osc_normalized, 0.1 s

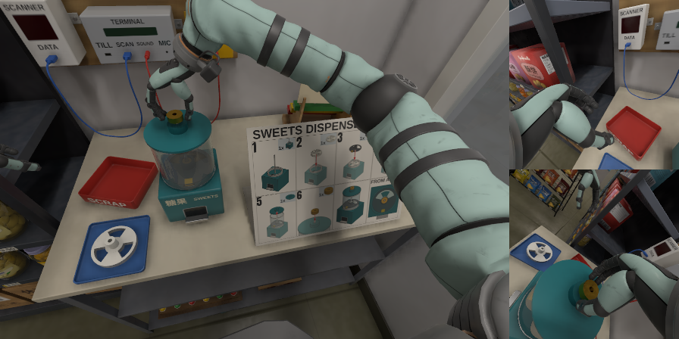R 547 -9 291, 0 0 -100, 36 93 0, 38, tips 13 14 104, 18 64 105, 3 64 105. L 497 241 286, 40 -41 -82, -70 -71 1, 46, tips 13 -10 105, 18 -68 105, 3 -69 105. Base. Head -19 42. Camera 136 -26 569, 61 -24 -75, -32 -95 4

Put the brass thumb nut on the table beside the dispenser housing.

[0.001, 0.001, 0.002, -0.001, 0.001, 0.014, 0.20, 0.001, 0.029, 0.000, -0.001, -0.031, 0.000, 0.000, -0.032, 0.000, 0.000, 0.000, 0.000, 0.000, 0.000, 0.000, -0.15, 0.000, 0.000, 0.000, 0.000, 0.000, 0.000, 0.000, 0.000, 0.000, 0.000, 0.000, 0.000, 0.000, 0.000]
